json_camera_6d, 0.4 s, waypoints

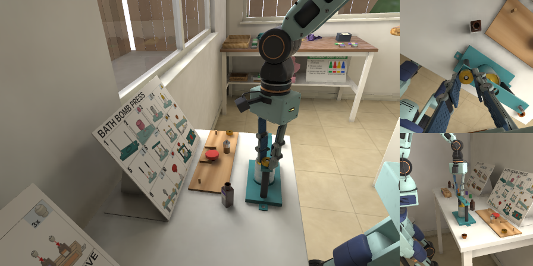R 175 63 636, 5 86 51, -58 -39 72, 26. Base. Camera 533, -5 -86 -50
{"arm": {"position": [0.175, 0.063, 0.636], "rotation": [-0.815, 0.333, -0.473, -0.576, -0.390, 0.718], "gripper": 0.026}, "base": [0.000, 0.000, 0.000]}

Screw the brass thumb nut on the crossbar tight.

{"arm": {"position": [0.174, 0.063, 0.635], "rotation": [-0.957, -0.107, 0.270, 0.286, -0.499, 0.818], "gripper": 0.000}, "base": [0.000, 0.000, 0.000]}
